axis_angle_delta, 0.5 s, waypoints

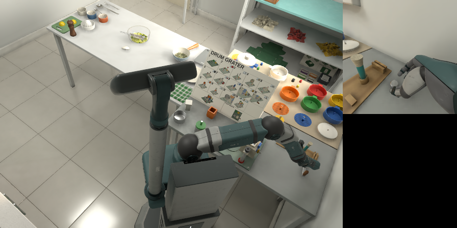R 27 -726 901, 39 -31 -87, -63 -78 0, 23, tips 15 20 124, 15 73 125, 7 43 74. Base. Camera -472 267 2150, 60 -19 -78, -21 -98 7

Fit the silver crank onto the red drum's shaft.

position: 0.0 -0.8 -3.2; rotation: -0.87 -0.28 0.40 0.2; gripper: 1.6; thumb: 0.0 0.5 0.0; index: 0.0 -0.5 0.0; middle: 0.0 0.0 -0.1
base: 0.0 0.0 0.0
